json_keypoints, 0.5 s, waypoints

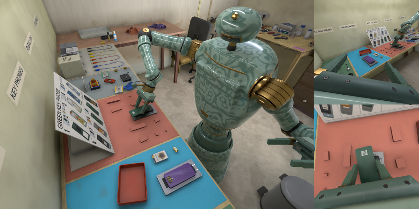R 502 -164 56, 48 6 -88, 12 -99 0, 51. L 218 403 209, 86 -51 -7, -49 -77 -40, 110. Base. Camera 719 467 675, -35 -66 -66, -89 46 0
{"right": {"points": [444.7, -170.9, 161.1, 497.9, -128.3, 56.0, 506.3, -199.3, 55.8]}, "left": {"points": [115.4, 464.1, 217.1, 186.1, 352.5, 182.8, 250.2, 452.8, 235.0]}, "base": [0.0, 0.0, 0.000]}

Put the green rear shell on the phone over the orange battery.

{"right": {"points": [419.7, -176.5, 147.4, 477.9, -144.4, 42.0, 476.2, -211.8, 42.0]}, "left": {"points": [115.5, 464.1, 217.4, 186.1, 352.5, 182.9, 250.4, 452.8, 234.9]}}
